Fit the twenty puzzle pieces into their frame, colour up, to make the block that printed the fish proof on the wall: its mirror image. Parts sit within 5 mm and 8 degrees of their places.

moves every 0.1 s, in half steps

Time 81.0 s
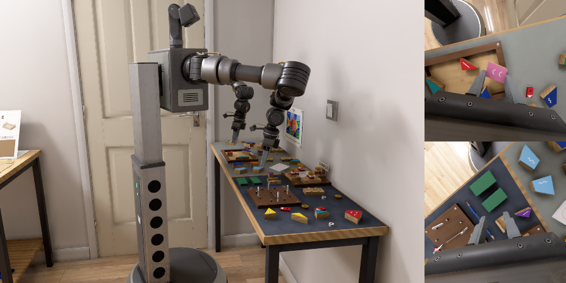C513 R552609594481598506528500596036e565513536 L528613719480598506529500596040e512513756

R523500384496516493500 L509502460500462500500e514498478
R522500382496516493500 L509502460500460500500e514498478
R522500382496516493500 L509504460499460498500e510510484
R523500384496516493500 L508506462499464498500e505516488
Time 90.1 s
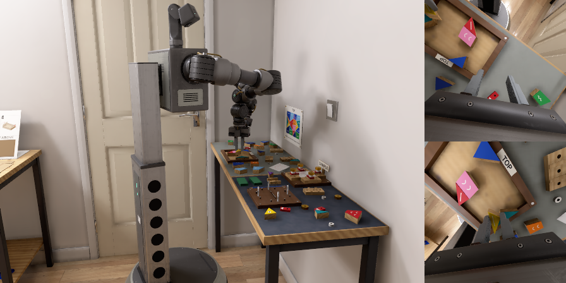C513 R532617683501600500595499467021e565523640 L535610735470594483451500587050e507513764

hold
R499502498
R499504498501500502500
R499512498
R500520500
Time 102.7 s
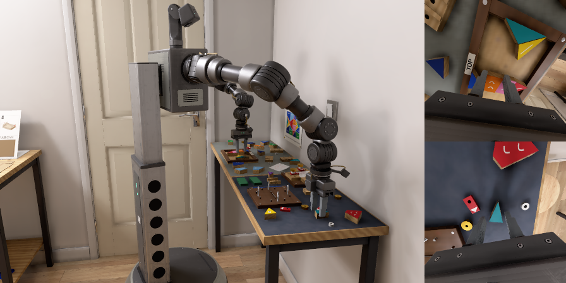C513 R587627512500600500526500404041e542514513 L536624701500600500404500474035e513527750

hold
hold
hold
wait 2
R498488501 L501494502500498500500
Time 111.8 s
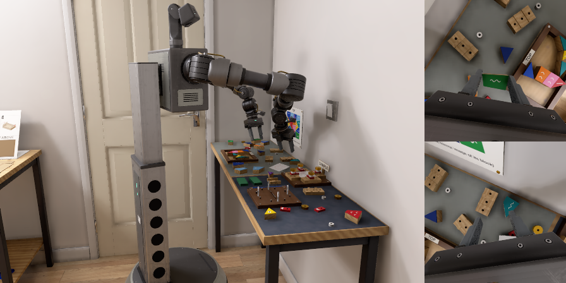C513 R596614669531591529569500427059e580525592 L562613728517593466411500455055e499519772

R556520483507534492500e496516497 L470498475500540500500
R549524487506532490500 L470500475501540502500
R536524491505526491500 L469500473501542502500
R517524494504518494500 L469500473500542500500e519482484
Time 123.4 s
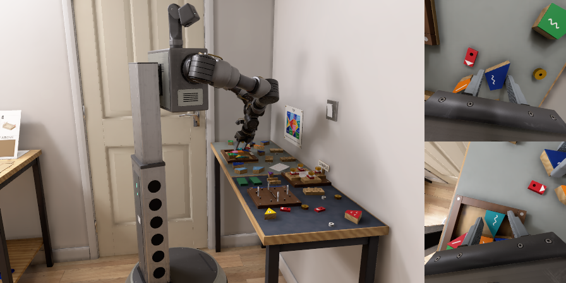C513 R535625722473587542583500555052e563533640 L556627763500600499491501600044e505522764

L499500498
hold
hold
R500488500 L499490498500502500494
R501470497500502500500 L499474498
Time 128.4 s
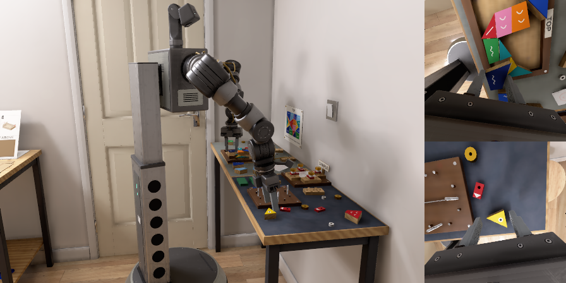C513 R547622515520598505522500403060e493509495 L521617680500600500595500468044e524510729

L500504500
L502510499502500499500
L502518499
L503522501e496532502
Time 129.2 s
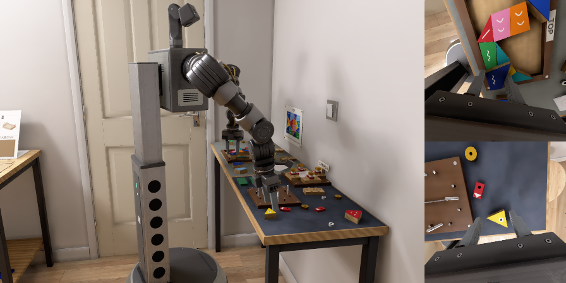C513 R547622515520598505523500403060e493509495 L523621682500600500595500468044e522517731

R501516502 L504508503
R500520500 L501514502
R500518500 L499512498
R497516499 L497508499
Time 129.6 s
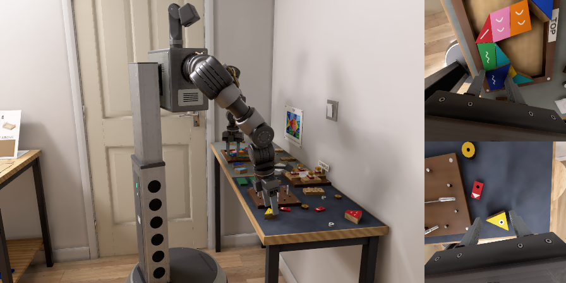C513 R547626515520598505522500403060e496510495 L523623682500600501595500468044e522519731

R498510501 L497504499
hold
hold
R500500500502500499480 L500500500500500500514
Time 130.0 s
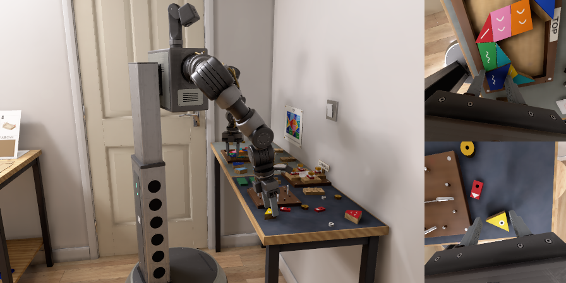C513 R547627515520598505523500403060e496511495 L523624682500600501595500468044e522519731

hold
hold
hold
hold
hold
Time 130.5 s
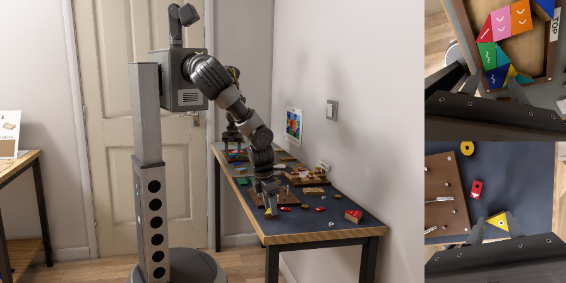C513 R547627515520598505523501403044e496511495 L523624682500600501595500468058e522519731

R500496500500500500496 L500496500
R500480500 L502484504498498501500
R499460503500498500500 L507468510496494500492
R500436509500488500500e469472495 L519458529494488501500
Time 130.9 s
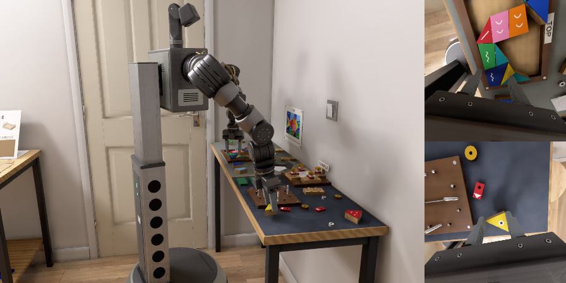C513 R547622515520598506524501403044e494509495 L524619683500600499596500470058e522517733

R503418521498478501500e470468497 L533456548490482503500e490478534
R512416547498470501500 L547462568488478504500e470468584
R519430575500468500500e518480500 L557472579486478503500e461474593
R525458601500466500500e550496502 L563480587485476501500e458484587
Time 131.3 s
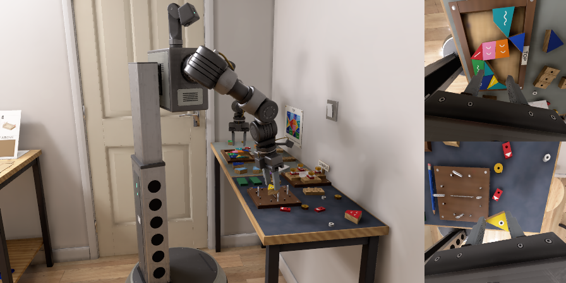C513 R550606526519598509543500410044e492502495 L534613696499600491599500485050e517510748

R525486615500464500500e575514508 L563488587485476501500e462494572
R524498617500464500500e594514514 L565488586485476501500
R523500618500464500500e604518520 L562494585487476500500
R519500620500466500500 L562496585487476500500
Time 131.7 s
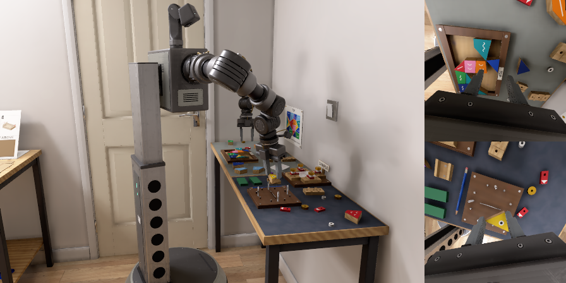C513 R555606550516598513564500423044e509505497 L547611714501598481600500502050e509509762

R515500622500466500500 L563496587487476500500
R514500623501464502500 L564498589486476498500
R511498622503464501500 L562500585487478497500
R508498621502464499500 L557500579487478497500
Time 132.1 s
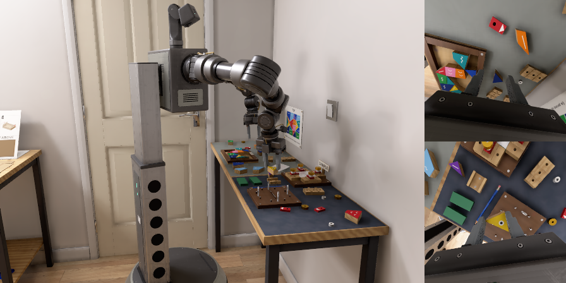C513 R558606575512598517581500442044e534509507 L560610731505596471598500518050e505511767

R503500619500466500500e620516586 L552500568489480496500
R503500619500466500500 L537500553492486497500
R501498620500466500500 L527500536495490498500
R495498621500466500500 L513502518
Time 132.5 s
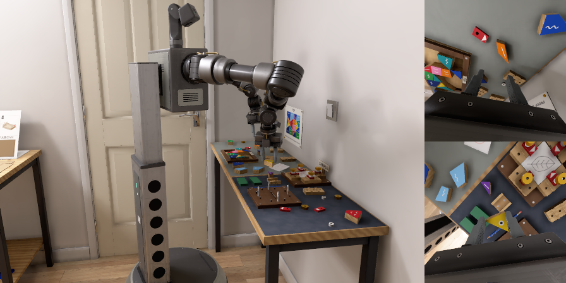C513 R558606599508598520593500463044e557513526 L567610741509594467596500528050e505514767

R492498620500466500500 L505500506499498498500
R490498619500466500500e578508631
R488498620500464500500e567502636
R483498620500464500500e554504636
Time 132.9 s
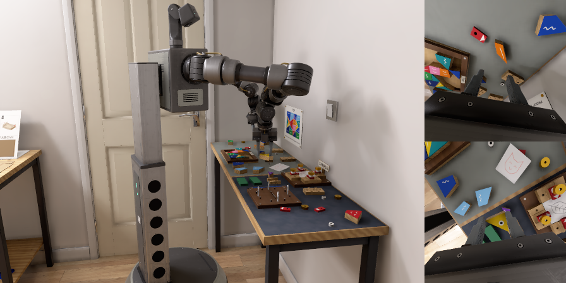C513 R556605624503598520599500487044e574515553 L568610741510594467596500528050e505514767

R481500621502464499500e541502633
R480500617502466499500e527506632
R477498616500466500500e520504631
R472500614500466500500e509506627
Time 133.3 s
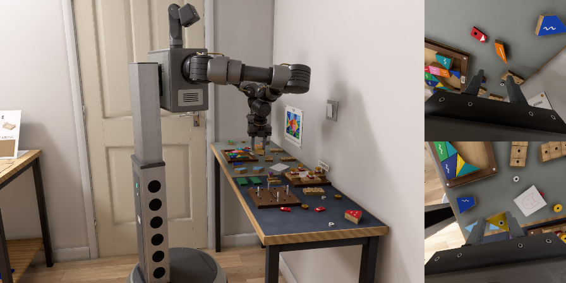C513 R552605648498598521599500511044e581516580 L568610741510594467596500528050e505514767

R470500615500466500500e501504624
R467502614502466499500e492506620
R465502615502466499500e485504619
R464504612500466500500e477506616
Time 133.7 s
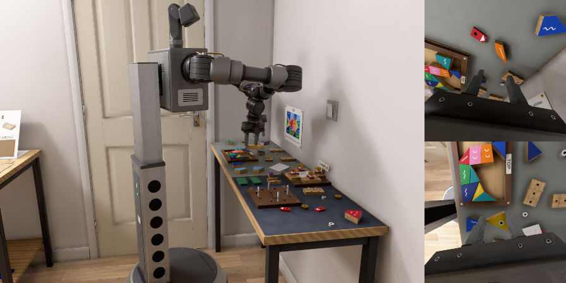C513 R545606671493598520594500535044e580517605 L568610741510594467596500528050e505514767

R459504612500466500500e470504615
R456506611500466500500e462506612
R456510609502466499500e456504609
R455514607502466499500e447506609
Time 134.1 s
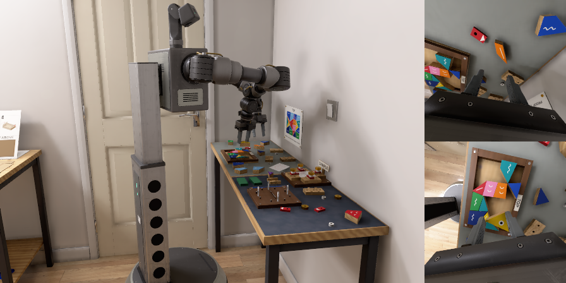C513 R537608694488598517582500557044e572518629 L568610741510594467596500528050e505514767

R454518605502466499500e441506603
R457522593502470499500
R460528578500474500500
R472530552500480500500
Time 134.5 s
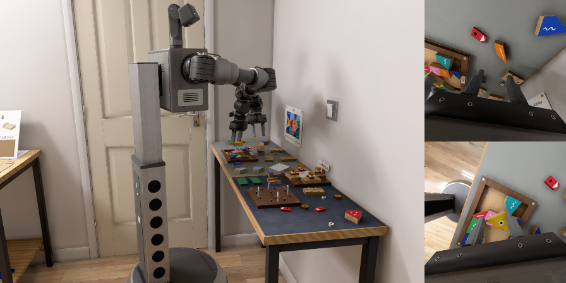C513 R528613712485598514569500572044e560520648 L568610742510594467596500528050e505514767

R484528530502486499500
R495518512 L499500498
R499508503
R500500500500500500500
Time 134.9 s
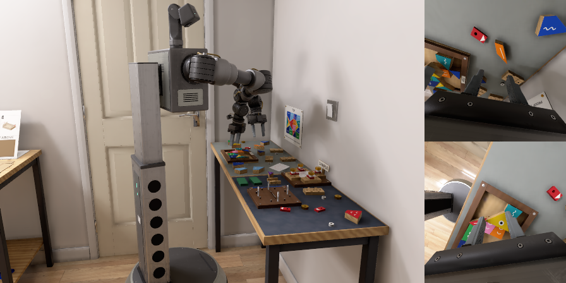C513 R527616714485598514566499575044e556522652 L568610741510594467596500528050e505514767

R500500500
hold
R499502498
R498508496498500501500
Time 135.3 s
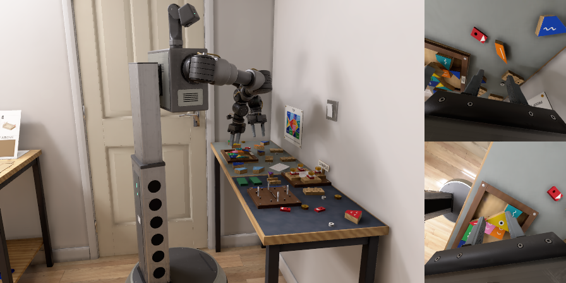C513 R527617714485598514565500576044e556523652 L567610741510594467596500528050e505514767

R500516496
R499522498
R500524500
R500524500
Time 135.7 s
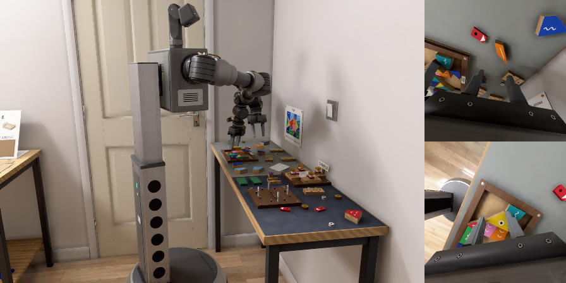C513 R527620714484598513565500576044e555525653 L567610741510594467596500528050e505514767

R502518499
R505510497
R507504496
hold
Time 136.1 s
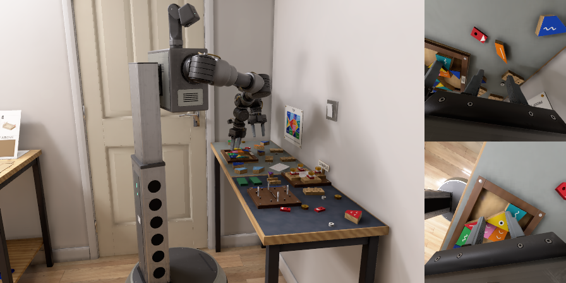C513 R528623714484598513565500576044e555527652 L567610741510594467596500528050e505514767

R502502499500500500514
hold
hold
hold
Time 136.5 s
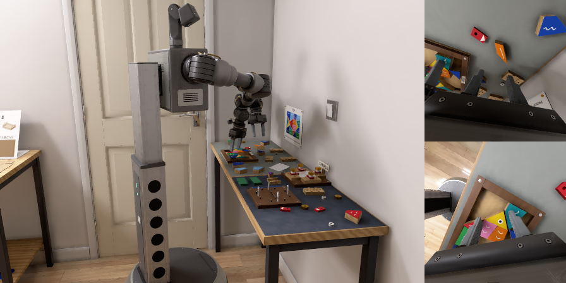C513 R528623714484598513565500576058e555527652 L567610741510594467596500528050e505514767

R500490496
R504474489500504500500
R513464471500508500503
R524464446499512498500
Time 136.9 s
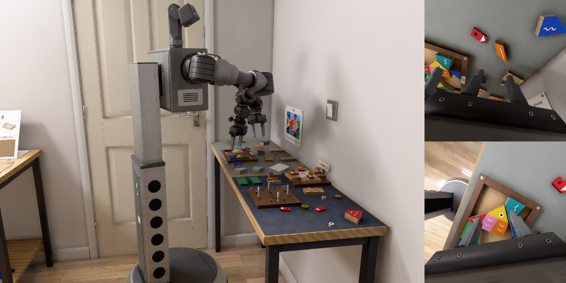C513 R529618710485598514568500573061e558525649 L567610742510594467596500528050e505514767

R534468421499516498500e557474434 L501500493503500501500
R541474406497520499500 L500500482505500502500
R544478396497522499500 L500498469508502503500
R544484391497522499500 L501498457513504503500
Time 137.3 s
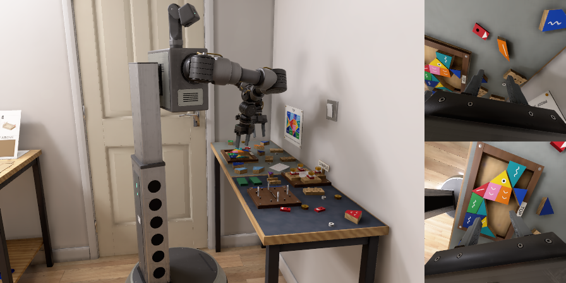C513 R538613691488598515578500563061e570521633 L567610737508595470596500527050e506514765

R547486392496520497500 L502500445515504504500
R545490393496520497500e539484403 L500502437516504505500
R545492393497522499500e532484402 L501504435518504505500
R544494391496522500500e528484395 L500508433518504505500
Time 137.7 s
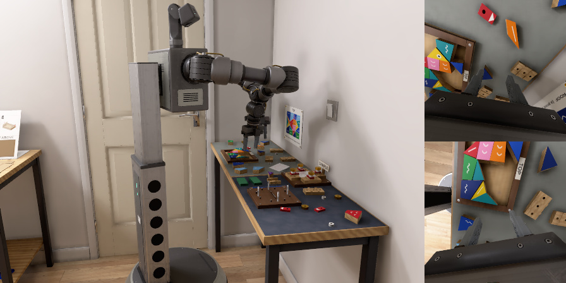C513 R547611669492599514586500550061e578518613 L568611725505598482597500524050e512512757

R546494390496522500500e520490392 L500514433518504505500
R547494392497520499500e514488388 L500522437518504505500
R547496392497522499500e508488385 L500532446518504505500
R545496393497522499500e499488389 L500538460517504503500
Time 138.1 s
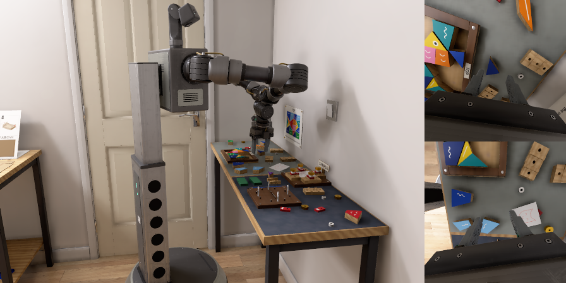C513 R556610646495599513593500536061e581515589 L568616713501600494598500522050e519514743

R545498393495522498500e495486386 L499538476514504502500
R545498393495520498500e487488388 L500530487510502502500
R545498393496520500500e479488385 L501520497505502502500
R545498393497522499500e472484389
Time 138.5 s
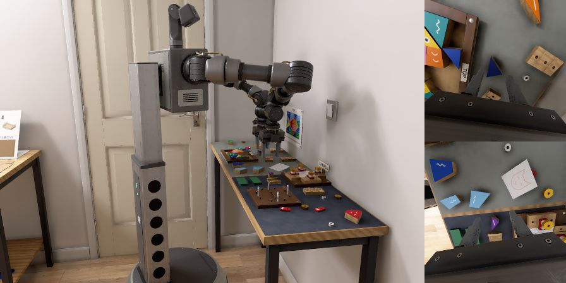C513 R566610624497599511597501522061e579513566 L568622711500600500598500520050e522518734

R545498393497522499500e465488392
R545500393496522500500e461490399
R547500392496522500500e458492409
R545500393496520500500e455488413
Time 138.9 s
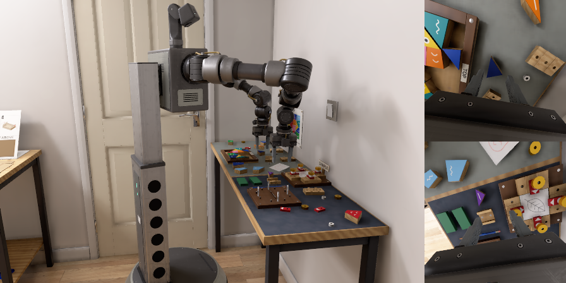C513 R575610602499600510600501507061e571511545 L568622711500600500598500520050e522519733

R545500393496520497500e453492423 L500500500
R545500393497522499500e450494426
R545502393496522500500e453496436
R546500390496522500500e458494447
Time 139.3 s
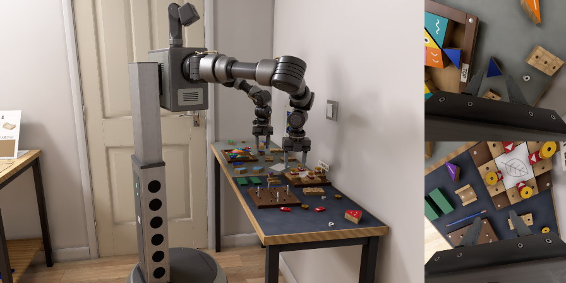C513 R584610580500600507600500492061e561509530 L568622711500600500598500520050e522518733

R545502393496522500500e463494456
R546502395497522499500e469498464
R546504395496520500500
R544504394496520500500
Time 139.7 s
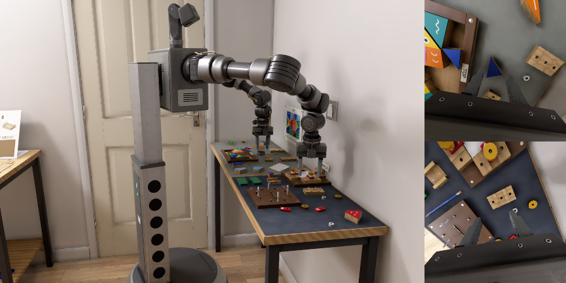C513 R593610558501600505597500477061e554508522 L568622711500600500598500520050e522518733

R544506394496522500500
R545506393496522500500
R546508395496522500500
R546510395497522499500
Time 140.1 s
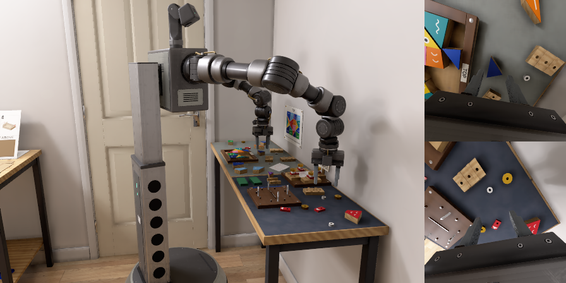C513 R603612536501600503593500462061e552510520 L568622710500600500598500520050e522519733

R546514395498522501500
R545516393496520502500
R543520401496520500500e542526544
R538526414496518500500e545538556
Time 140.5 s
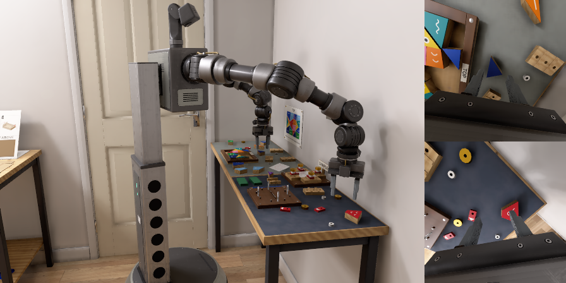C513 R611616515500600501586501449061e557514526 L568622710500600500598500520050e522518733

R530528434496516500500
R520530459497510499500
R510524479497506499500
R503514492
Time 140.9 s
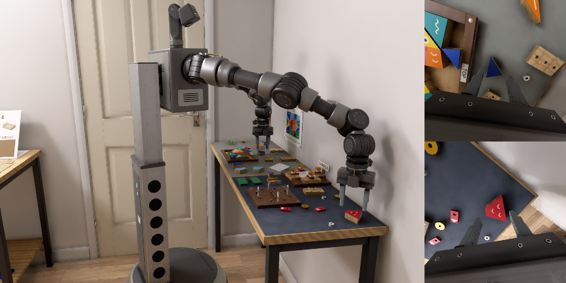C513 R615621507500600500582500443061e563523536 L568622711500600500598500520050e522519733

hold
hold
hold
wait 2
L500504500
